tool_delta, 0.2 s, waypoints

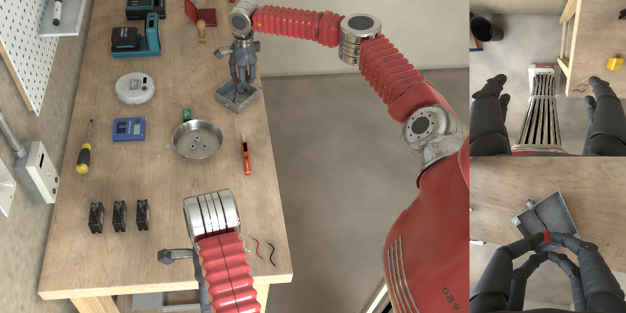R 32 979 1084, -1 100 0, -36 0 93, 5, tips 19 -11 144, 18 10 145, -18 5 145, -18 -4 146. L -29 805 339, 0 100 0, -8 0 100, 126, tips 18 74 147, 18 -74 147, -18 -74 147, -18 74 147. Camera 1055, 1 78 62, 100 -1 0

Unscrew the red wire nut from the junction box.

R501505502500499465495t500517492i500474485m500473483r500527482 L500500500
